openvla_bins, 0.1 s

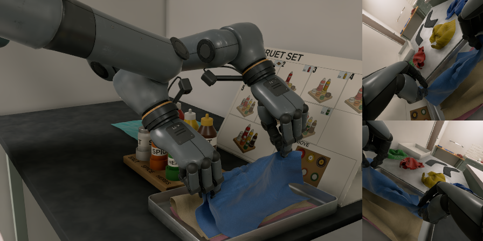R 41 123 720, 19 89 41, 60 23 -77, 0, tips 16 41 122, 24 54 123, 6 45 63, -14 43 56. L 195 53 794, 22 89 40, -51 -25 82, 0, tips 16 -39 122, 24 -54 123, 6 -45 63, -14 -43 56. Base. Camera 390, 1 -96 -28

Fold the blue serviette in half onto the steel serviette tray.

128 128 128 126 127 131 0 128 128 128 128 128 128 128 128 128 128 128 128 130 132 128 127 127 131 0 128 128 128 128 128 128 128 128 128 128 128 128 128 128 128
